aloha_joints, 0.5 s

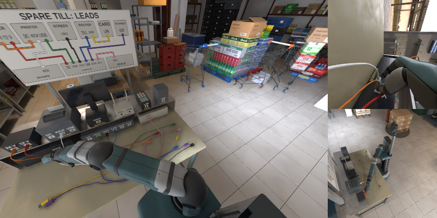R joints -47 71 53 -5 -60, 645 599 54, 75 5 -66, -1 100 6, 1, tips 15 33 124, 16 58 125, 6 40 69. Torso joints 657. Base. Head -28 42. Camera 14 134 766, 66 -35 -67, -47 -88 0
[-0.823, 1.243, 0.922, -0.083, -1.040, 0.01, 0.015, 0.033, 0.124, 0.016, 0.058, 0.125, 0.006, 0.040, 0.069, 0.657, 0.000, 0.000, 0.000, -0.490, 0.734]

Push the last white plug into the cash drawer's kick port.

[-0.816, 1.268, 0.874, -0.058, -1.043, 0.00, 0.016, 0.043, 0.121, 0.017, 0.048, 0.121, 0.006, 0.040, 0.069, 0.657, 0.000, 0.000, 0.000, -0.490, 0.734]
